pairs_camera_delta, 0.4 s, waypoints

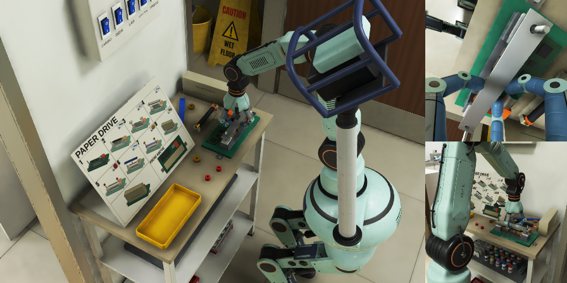R 84 -68 1741, 1 69 72, -86 -36 35, 28, tips 0 -26 133, 17 11 131, -16 11 131. Base. Camera 1272, 0 -69 -72

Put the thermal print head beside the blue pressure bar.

position x=+0 y=-28 z=-29 grip=-15 thumb thumb_x=+0 thumb_y=+7 thumb_z=-4 index index_x=-1 index_y=-5 index_z=-2 middle middle_x=+1 middle_y=-6 middle_z=-2
